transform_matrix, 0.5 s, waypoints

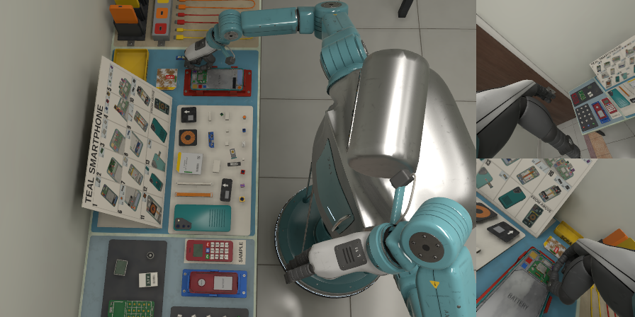R 369 -528 856, 3 11 -99, 96 -27 0, 0, tips 17 39 107, 19 52 108, 7 43 74. L 256 198 1483, 0 0 -100, -100 0 0, 96, tips 15 12 123, 21 -106 124, 4 -106 125. Base. Camera 387 268 2296, -4 -32 -95, -97 24 -4
right matrix: 0.264 0.964 0.032 0.369 0.958 -0.266 0.108 -0.528 0.112 0.002 -0.994 0.856; gripper: 0.000; thumb: 0.017 0.039 0.107; index: 0.019 0.052 0.108; middle: 0.007 0.043 0.074
left matrix: 0.000 -1.000 -0.001 0.256 -1.000 0.000 -0.002 0.198 0.002 0.001 -1.000 1.483; gripper: 0.096; thumb: 0.015 0.012 0.123; index: 0.021 -0.106 0.124; middle: 0.004 -0.106 0.125
base: 0.000 0.000 0.000

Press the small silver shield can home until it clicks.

right matrix: 0.264 0.964 0.032 0.369 0.958 -0.266 0.108 -0.527 0.113 0.002 -0.994 0.852; thumb: 0.017 0.041 0.107; index: 0.020 0.049 0.106; middle: 0.007 0.043 0.071
